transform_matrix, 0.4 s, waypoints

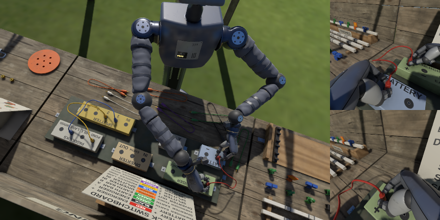R 727 108 75, -3 70 -71, 100 0 -4, 4, tips 16 34 124, 16 60 126, 6 45 62, -10 43 56, -22 42 51. L 593 184 74, 40 -55 -74, -86 -49 -10, 3, tips 16 -35 124, 16 -62 127, 6 -45 63, -10 -43 56, -22 -42 51. Base. Camera 812 -189 1081, -43 8 -90, 1 100 9
right matrix: 0.032 0.999 -0.032 0.727 0.716 -0.001 0.699 0.108 0.698 -0.045 -0.715 0.075; gripper: 0.004; thumb: 0.016 0.034 0.124; index: 0.016 0.060 0.126; middle: 0.006 0.045 0.062; ring: -0.010 0.043 0.056; little: -0.022 0.042 0.051
left matrix: 0.312 -0.863 0.397 0.593 -0.675 -0.495 -0.548 0.184 0.669 -0.097 -0.737 0.074; gripper: 0.003; thumb: 0.016 -0.035 0.124; index: 0.016 -0.062 0.127; middle: 0.006 -0.045 0.063; ring: -0.010 -0.043 0.056; little: -0.022 -0.042 0.051
base: 0.000 0.000 0.000

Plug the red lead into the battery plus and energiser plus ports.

right matrix: 0.035 0.999 -0.037 0.727 0.717 0.001 0.697 0.108 0.696 -0.051 -0.716 0.071; gripper: 0.016; thumb: 0.015 0.025 0.124; index: 0.015 0.069 0.125; middle: 0.006 0.044 0.067; ring: -0.010 0.041 0.060; little: -0.022 0.040 0.054
left matrix: 0.314 -0.864 0.394 0.593 -0.675 -0.495 -0.547 0.185 0.668 -0.094 -0.739 0.071; gripper: 0.017; thumb: 0.015 -0.025 0.124; index: 0.015 -0.070 0.126; middle: 0.006 -0.044 0.068; ring: -0.010 -0.042 0.060; little: -0.022 -0.040 0.054
